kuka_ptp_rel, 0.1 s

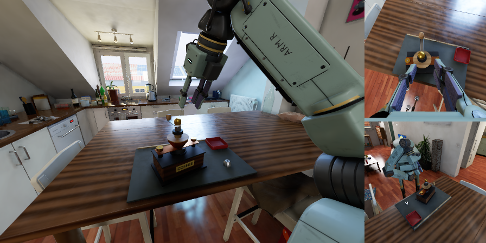R joints 50 123 -36 83 -61 109 19, 620 82 289, 38 34 -86, 67 -74 0, 41. Torso joints 599. Base. Head 13 19. Camera 246 20 352, 92 21 -32, 22 -97 0

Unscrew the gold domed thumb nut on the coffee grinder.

PTP_REL {A1 -3.87, A2 0.12, A3 -2.06, A4 -0.14, A5 -3.37, A6 1.43, A7 5.16}
GRIP(41.1)
